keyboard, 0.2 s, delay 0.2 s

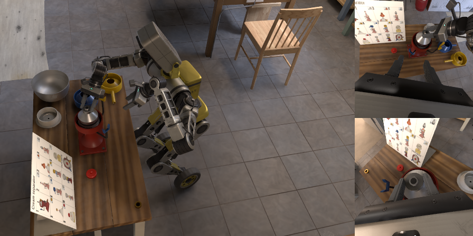R -344 1360 1199, -28 73 -63, -91 1 42, 46. L -126 1210 1116, -66 74 7, 11 0 99, 52. Base. Camera 1643, 7 76 65, 100 -9 0

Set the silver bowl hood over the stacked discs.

R> z17
